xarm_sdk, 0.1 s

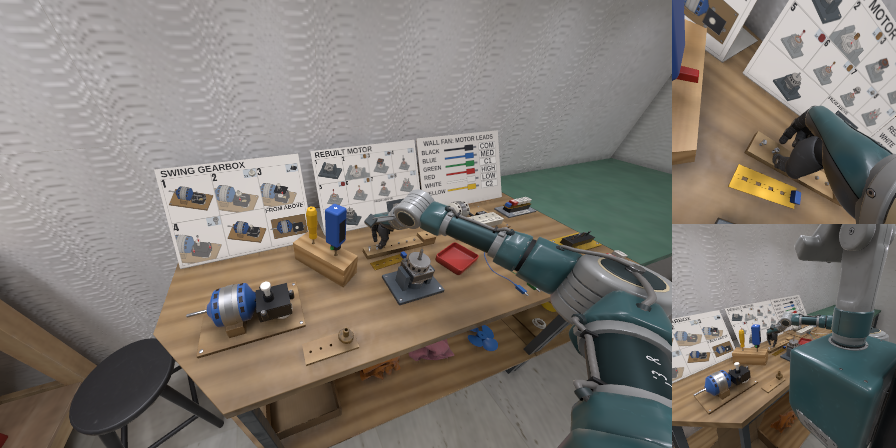R 660 -235 887, 5 1 -100, 99 15 5, 9, tips 15 30 124, 15 63 125, 7 44 74, -10 41 66, -22 39 59. Base. Head -9 36. Camera 140 -18 1359, 80 -12 -59, -16 -99 0
arm.set_servo_cartesian([659.6, -235.4, 887.4, 177.3, 0.0, 98.9])
arm.set_gripper_position(77)
arm.move_thumb(14.6, 30.0, 124.2)
arm.move_index(15.4, 63.3, 125.3)
arm.move_middle(6.5, 44.1, 74.0)
arm.move_ring(-9.6, 40.5, 66.1)
arm.move_little(-21.6, 39.0, 59.2)
base.move(0.0, 0.0, 0.0)
head.move(-9.0, 36.0)

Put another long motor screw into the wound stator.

arm.set_servo_cartesian([659.4, -235.2, 878.8, 177.2, 0.0, 98.9])
arm.set_gripper_position(78)
arm.move_thumb(14.7, 29.8, 124.3)
arm.move_index(15.4, 63.4, 125.3)
arm.move_middle(6.5, 44.0, 74.0)
arm.move_ring(-9.7, 40.5, 66.2)
arm.move_little(-21.4, 39.1, 59.3)
base.move(0.0, -0.1, 0.0)
